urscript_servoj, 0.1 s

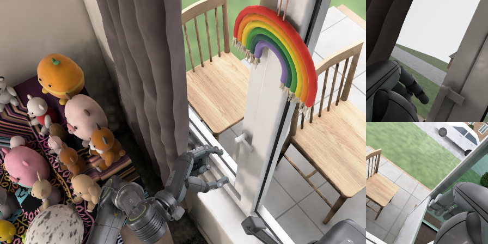R joints 143 9 13 17 -115 26, 592 55 1618, 0 0 -100, 100 0 0, 114, tips 18 -13 147, 25 124 148, 5 125 149, -15 125 145, -33 123 122. L joints 52 53 137 19 -109 102, 641 383 1336, 88 -27 -40, -41 -86 -32, 35, tips 18 -19 148, 18 -92 149, 8 -52 89, -12 -48 79, -26 -47 71. Torso joints 695. Camera 361 46 2291, 25 46 -86, 83 -56 -6
servoj([2.4976, 0.1609, 0.2244, 0.2981, -2.0002, 0.4516]) # right
rq_move(0) # right
set_thumb([0.018, -0.013, 0.147]) # right
set_index([0.025, 0.124, 0.148]) # right
set_middle([0.005, 0.125, 0.149]) # right
set_ring([-0.015, 0.125, 0.145]) # right
set_little([-0.033, 0.123, 0.122]) # right
servoj([0.9078, 0.9306, 2.3861, 0.3367, -1.9100, 1.7847]) # left
rq_move(178) # left
set_thumb([0.018, -0.019, 0.148]) # left
set_index([0.018, -0.092, 0.149]) # left
set_middle([0.008, -0.052, 0.089]) # left
set_ring([-0.012, -0.048, 0.079]) # left
set_little([-0.026, -0.047, 0.071]) # left
set_torso([0.695])

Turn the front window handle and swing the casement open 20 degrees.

servoj([2.5069, 0.1611, 0.2031, 0.2983, -1.9899, 0.4479]) # right
servoj([0.9036, 0.9214, 2.3827, 0.3165, -1.9072, 1.7790]) # left
rq_move(179) # left
set_thumb([0.018, -0.021, 0.148]) # left
set_index([0.018, -0.091, 0.149]) # left
set_middle([0.007, -0.052, 0.089]) # left
set_ring([-0.012, -0.048, 0.078]) # left
set_little([-0.025, -0.046, 0.071]) # left
